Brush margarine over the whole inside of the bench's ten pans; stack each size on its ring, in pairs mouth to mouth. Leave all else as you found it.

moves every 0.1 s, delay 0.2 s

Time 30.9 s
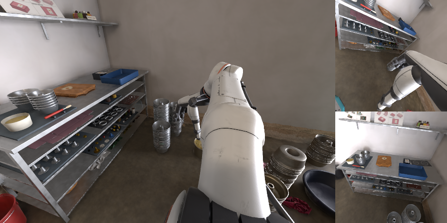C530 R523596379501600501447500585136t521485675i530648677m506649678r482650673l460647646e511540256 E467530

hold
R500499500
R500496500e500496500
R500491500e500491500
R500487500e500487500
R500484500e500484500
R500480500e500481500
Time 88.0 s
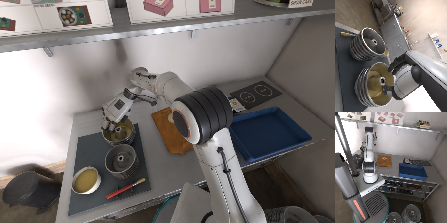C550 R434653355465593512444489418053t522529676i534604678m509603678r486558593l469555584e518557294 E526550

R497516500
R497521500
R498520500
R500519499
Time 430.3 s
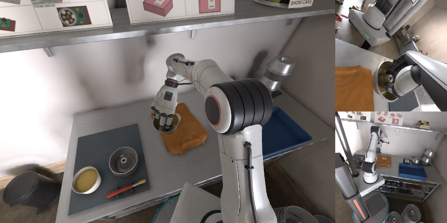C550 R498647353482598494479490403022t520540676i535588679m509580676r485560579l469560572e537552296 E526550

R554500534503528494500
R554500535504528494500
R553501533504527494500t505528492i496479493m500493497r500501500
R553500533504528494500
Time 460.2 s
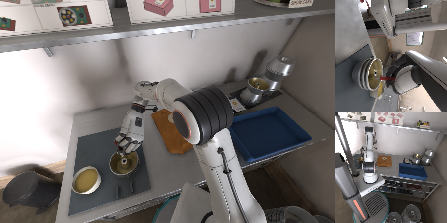C550 R447652320434568468536491407007t520551676i533579677m509578679r485561579l468559572e518556293 E526550

R500482509t503525491i497486494m499490495
R500491505
hold
Rt503522492i498487495m500491495
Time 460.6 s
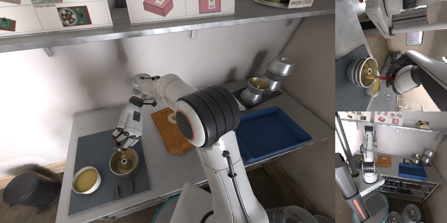C550 R446644322434568469535492407007t520551676i533579678m509579679r485561579l468559572e520554291 E526550

Rt503517495i498490497m500494497
Ri498490496
hold
R500499499t502517494
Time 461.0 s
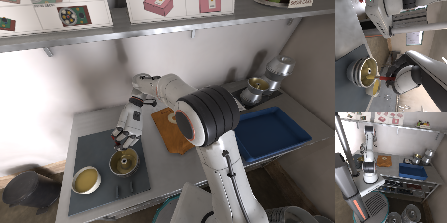C550 R446643322434568468535491407007t520550676i534579678m509579679r485561579l468559572e520554291 E526550

hold
hold
hold
R501499500
R501500502
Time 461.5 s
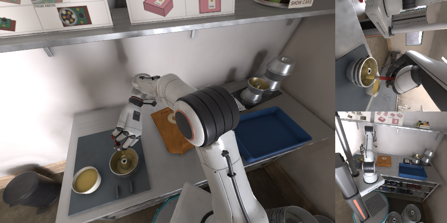C550 R446643322434568468535491407007t520550676i534579677m509579679r485561579l468559572e520554291 E526550

R504507508
R510514514499500500500
R520511511
R528503502
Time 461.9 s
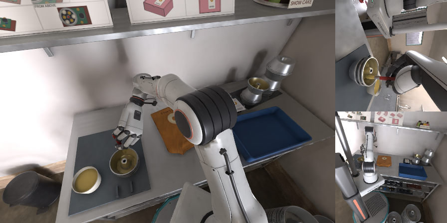C550 R447645325434568468536491407007t520550676i534579677m509579679r485561579l468559572e519555293 E526550

R532498486t503520493i497488496m500492496
R530499472t503523492i497487495m500491495
R521499462t503520493i497488495m500492496
R511499457t503522492i497487495m499491496
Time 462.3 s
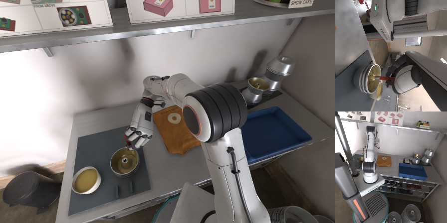C550 R459647323433567468535491407007t520550676i533579677m509579679r485561579l468559572e523554293 E526550

R497499457t503525491i497486495m499490496
R484499459m499490495
R472499467t504525491
R464499476
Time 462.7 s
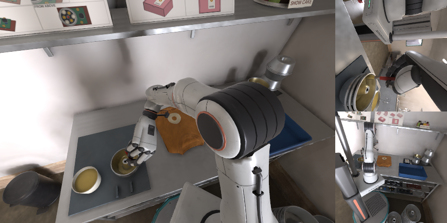C550 R461647306433568469535491407007t520550676i533579677m509578679r485561579l468559572e528545282 E526550

R459499489499500500500
R457499502
R462499517
R468499528
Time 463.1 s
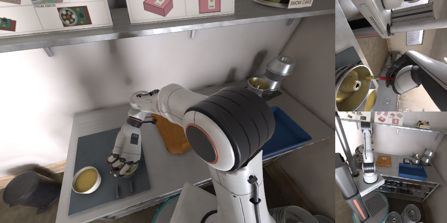C550 R447647298434568469535491407007t520551676i533579678m509579679r485561579l468559572e522544278 E526550

R478499536
R489499541
R505500543
R517500541
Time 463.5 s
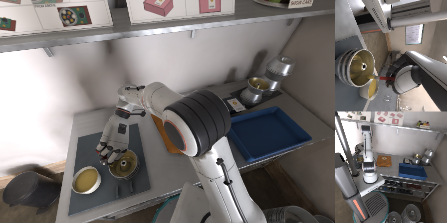C550 R433647311435568468536490407007t520551676i533579678m509578679r485561579l468559572e514553287 E526550

R529499532
R537499522
R542499509
R543499496t502523492i498487495m499493497
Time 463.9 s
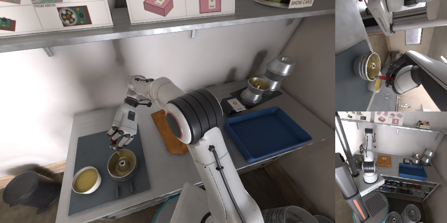C550 R442647326434568468535490407007t521550676i533579678m509578678r485561579l468559572e515560296 E526550

R540499482t503526491i497485494m499492496
R533500471
R521505461
R508509457
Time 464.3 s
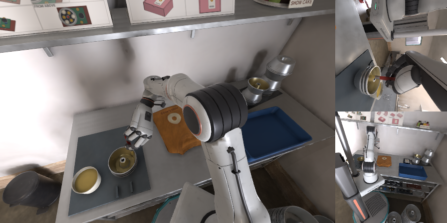C550 R459647323433567469534491407007t521550676i533579678m509578678r485561579l468559572e524554293 E526550

R494512459
R483512463
R473512471
R466511480
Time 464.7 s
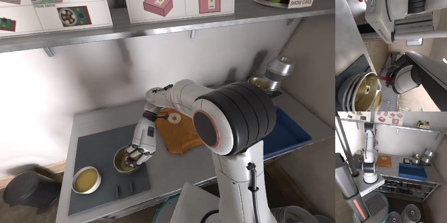C550 R460652307433567469534491406007t520550676i533579678m509578678r485561579l468559572e527546284 E526550

R463507492
R464502503
R468499514
R473499523
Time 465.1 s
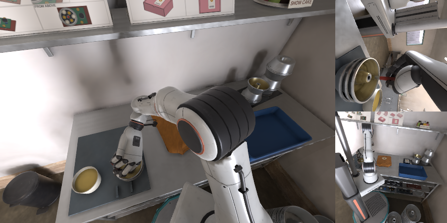C550 R445656300434568468535491407007t520551676i533579678m509578679r485561579l468559572e520548283 E526550

R482499531
R491499536
R504500537
R515500534
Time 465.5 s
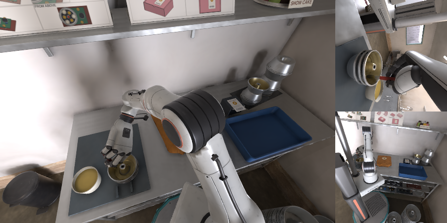C550 R435656311434568468536490407007t520551676i533579678m509578679r485561579l468559572e513556290 E526550

R525499526
R529499519
R520499509
hold
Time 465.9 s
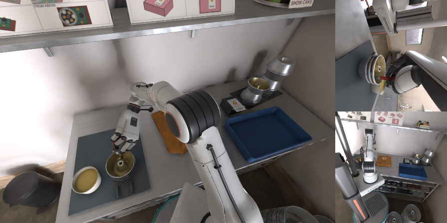C550 R442656324434568468535490407007t521551676i533580678m509578678r485561579l468559572e515562297 E526550

hold
Rt501519494i498488496m500495498
R504499499t501517494i499489496m500496498
R517499497
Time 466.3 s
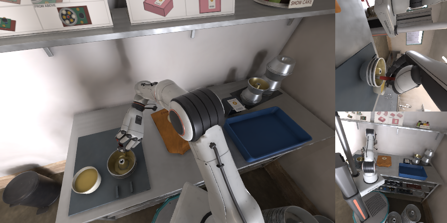C550 R446656326433568468535490407007t521550676i533580678m509578678r485561579l468559572e517561298 E526550

R531499493
R535499485
R530499475t502521493i497488495m500494497
R519499467t502519494i497489496
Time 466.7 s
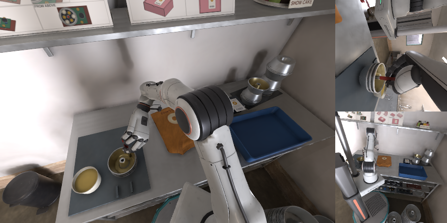C550 R454656324433567469535491407007t520550676i534579678m509578679r485561579l468559572e520558297 E526550

R509499463t502522492i497488495m500493497
R497499463t503525491i497487495m499492496
R487499465t503526490i497486494m499491496
R477499472
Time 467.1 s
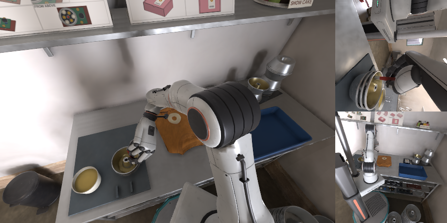C550 R460656312433567469534491406007t520550676i533579677m509578679r485561579l468559572e525550288 E526550

R470499479
R465499491
R465499502
R476496515t505525491m499489494
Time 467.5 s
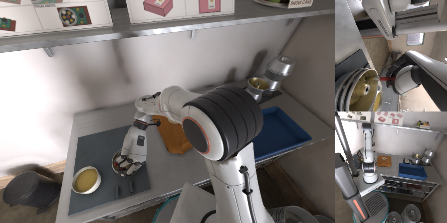C550 R451656301434568469535491407007t518551675i533578677m509579679r485561579l468559572e522547283 E526550

R489493523500500501500
R500492522t505522492i498488495m499490495
R506492516t506523492i498487495m500489495
R507486509t506525491i497486494
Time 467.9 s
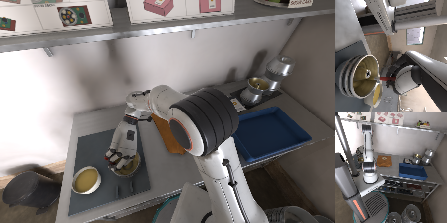C550 R441654307434568468535491407007t519551675i533579677m509579679r485561579l468559572e516552286 E526550

R505482505t505518494i498489496m500492496
R496489506t504517495m499493497
R488501510t504518494m499492496
R491511516t504521493i497488496m499491496
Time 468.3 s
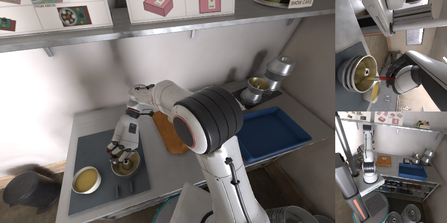C550 R443648311434568469535491407007t520551676i534579677m510579679r485561579l468559572e518551287 E526550

R502513520t504519494i497489496m499492496
R514508513t504521493i497488495m499491495
R518500503t504519494m499491496
R514490496t505521492m499491495
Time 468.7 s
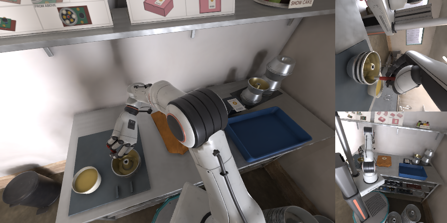C550 R440652317434568468535490407007t520551676i534579678m509579679r485561579l468559572e516557292 E526550

R508483496t505518494i497489496m500492496
R508489505t505521493i497488496m500491496
R512500513t504517495i498489496m500493497
R518510508t504520493i497487495m499492496
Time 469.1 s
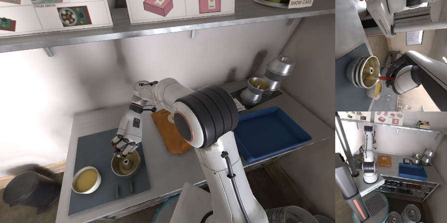C550 R445649318433568469535491407007t520551676i534579677m509579679r485561579l468559572e519554291 E526550

R521513497t504517495i497489496m499493497
R514508486t504520493i497488495m499492496
R505500482t504522492i498486495m499490495
R498490486t505525491i497485494m499489494
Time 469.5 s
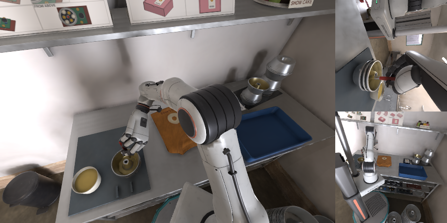C550 R453653320433568468535491407007t521551676i533579678m509579679r485561579l468559572e521554293 E526550

R498484492t505522492i497487495m499490495
R506489492t505525491i497485494m499489494
R514500487t504518494i498488495m500492496
R509509482t504517495i498489496m500493497
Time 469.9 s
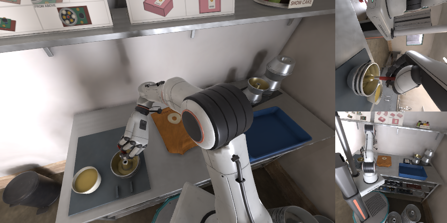C550 R453649315434568469535491407007t520551676i533579678m509579679r485561579l468559572e522550288 E526550

R499512479
R489508485t504520494i497488496m499492496
R484501494t505522492i497486495m499490495
R488490502t505525491i496485494m499489494
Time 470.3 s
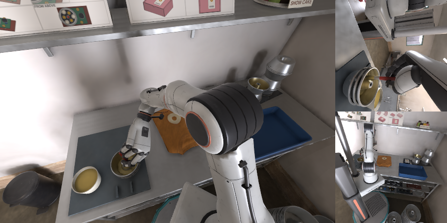C550 R454653308433568469535491407007t520551676i534579678m509579679r485561579l468559572e524548285 E526550

R495482503t504522492i497485494m500491495
R502476498t504524491i497484494m500490495
R505478492t503522492i497485494m500491496
R504486492t503521493i497486495m499492496
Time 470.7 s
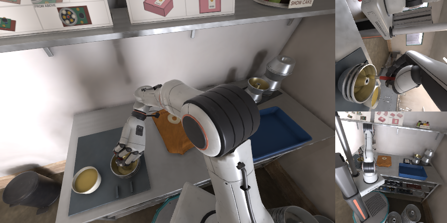C550 R450648308434568469535491407007t521551676i534580678m509578679r485561579l468559572e522548284 E526550

Rt503522492i497486494
Rt503521493
Rt503517495i497488496m499494497
R501497499t503517494
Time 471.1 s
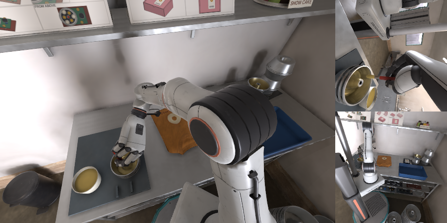C550 R451643306434568469535491407007t521551676i534579678m509578679r485561579l468559572e524545280 E526550

R501485497499499499500
R501475493499499496500m500494497
R500481483500497488500t503519494i497488495m500493497
R499493474500494480500t503521492i497487494m500492496
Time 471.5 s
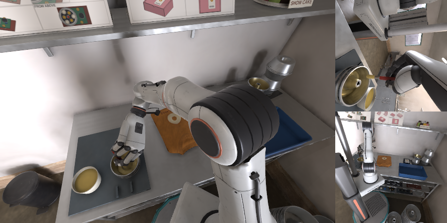C550 R451639305435569468536490407007t521550676i533579678m509578679r485561579l468559572e525544280 E526550

R498506472500492475500t504524491i497485494m499491495
R498515476502492473500t504525491m499490495
R496525481503492472500t503522493i498486495m500492496
R494532485504492473500t503517494i498488495m500495497
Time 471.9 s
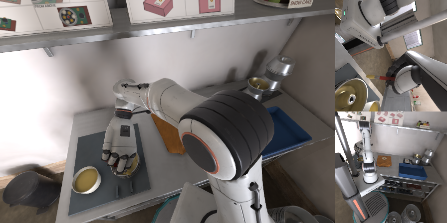C550 R452639295463585464538479410007t521551676i533580678m509578679r485561579l468559572e520543275 E526550

R490537485506492473500t503518494m500494497
R488538483509492474500t503521493i497487495m499492496
R487535480512492475500t504524491i497486494m499491495
R487531480514491477500t504525491i496485494
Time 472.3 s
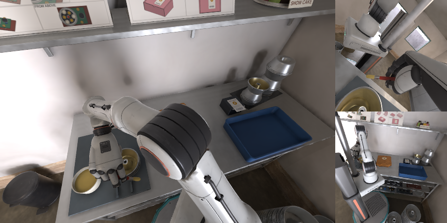C550 R451654288506595469538469413007t521550676i534579677m509578679r485561579l468559572e504553278 E526550

R489528483516491478500
R492527487517492480500i497485494
R495527494516492482500
R499526500514493485500
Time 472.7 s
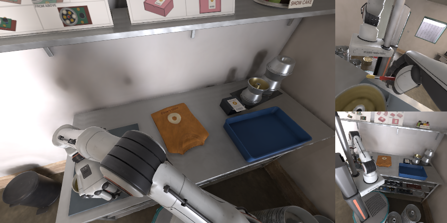C550 R447668282543590492540474412007t521551676i533579677m509578678r485561579l468559572e485568274 E526550

R501522504511495489500
R502516504507497493500
R502508503503498497500
R501502501501499500500t503522492i497486494m500492496
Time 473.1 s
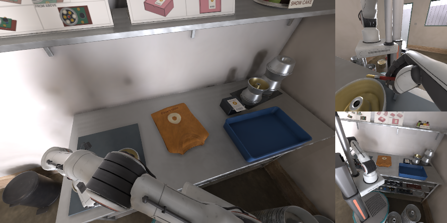C550 R448678284562578513543481412007t521551676i534579677m509578678r485561579l468559572e474583270 E526550

Rt503518494i497488495m500494497
Rt503517495i497489496m500495498
R502499501500500501500
hold
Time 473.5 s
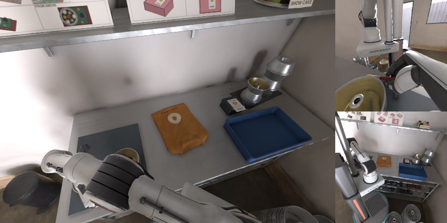C550 R448679284563576515544482412007t521550676i533579677m509578678r485561579l468559572e472586269 E526550

hold
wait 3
R502499500
hold
hold
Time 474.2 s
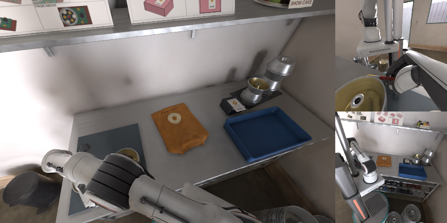C550 R448679284562577515544483412007t521550676i533580678m509579679r485561579l468559572e473586269 E526550

hold
R501507500
R501514500
R502516501
R502513500t503519494i498488496m500493497
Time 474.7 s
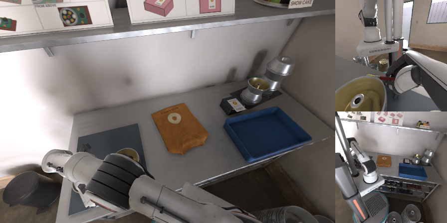C550 R448680284562577515544483412007t521550676i533580678m509579679r485561579l468559572e472586270 E526550

R501510500t503521493i498486495m499492496
R501508500t503520493i498487495m499493496
R501505500t503517494i497489495m499494497
hold
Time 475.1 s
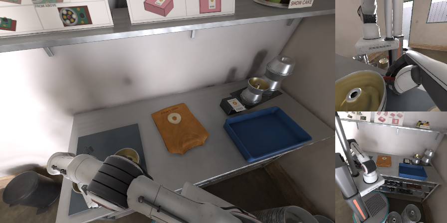C550 R448686284562577515543482412007t521550676i534579678m509578679r485561579l468559572e471590270 E526550

Rt503519494i497488496
Rt503521493i498486495m500492496
Rt502517494i498489496m500494497
Rt501506498i499496498m500498499
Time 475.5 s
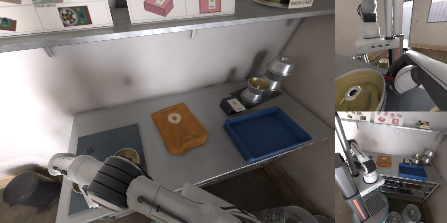C550 R448688285562577516544482412007t521551676i533580677m509578679r485561579l468559572e471591270 E526550

Rt500499500i499501500m499501500l500500501
Rt500499500i500502500m500502500l500500501
Rt500498500i500502500m500502500l501500500
Rt500498500i500502500m500503500l501500500
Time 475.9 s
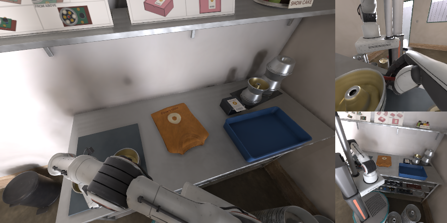C550 R448688285562577516544483412009t521549676i533580677m509579679r485561579l468559572e471591270 E526550

Rt500495500i500506500m500508500r500499502l501499501
Rt501492500i500508500m500515499l500500504
Rt501494500m500511499r501497508l501499505
Rt501498501i500504501m500504500r500498505l502497508
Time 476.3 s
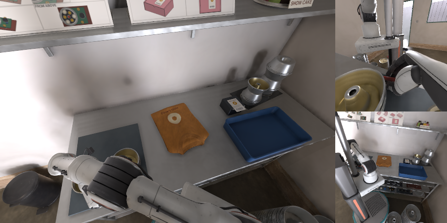C550 R448688284562577515544482412016t520546676i533584677m509583678r485561579l468559572e471591270 E526550

Rr500498509
Rl500500504
R502499500r500499506l500500503
R502496500r500500503
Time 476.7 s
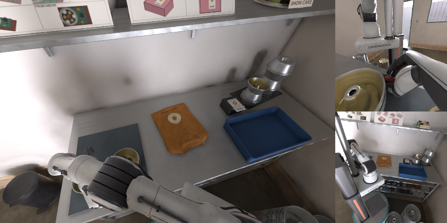C550 R448688284562577515544483412030t521541677i533591678m509592678r486558588l470556581e471591270 E526550

R501493500
R501489500l501499501
R502487500
R502490500
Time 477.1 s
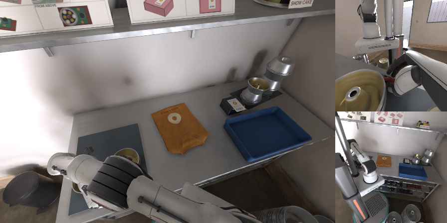C550 R448686284562577516544483412029t521541677i533591678m509592678r486557593l469556584e471590270 E526550

hold
hold
hold
hold
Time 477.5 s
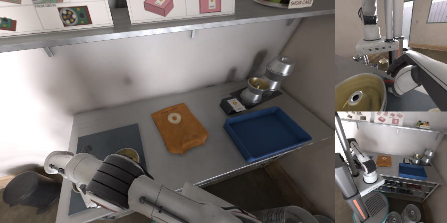C550 R448683284562577516544483412029t521541677i533591678m509592678r486557593l470555584e472587270 E526550

R500486499500501501500t500498500i500502500m500502500
R498473498499502503500t500495500i500506500m500505500
R493464497498505509500
R489463498497509515500
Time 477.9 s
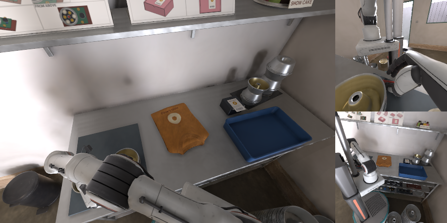C550 R448681284562577515543483412030t521541677i533592678m509592678r486557593l470555584e473586270 E526550

R491460507497512520500
R498463519497514522500
R508472536498515524500
R515484547498515523500
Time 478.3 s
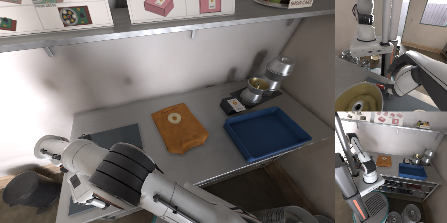C550 R443666284546588507536488408040t521536677i533597678m509597678r486557593l470555584e482570270 E526550

R517493549499513521500
R515496544501511518500
R511497532502508513500
R507498522503505509500
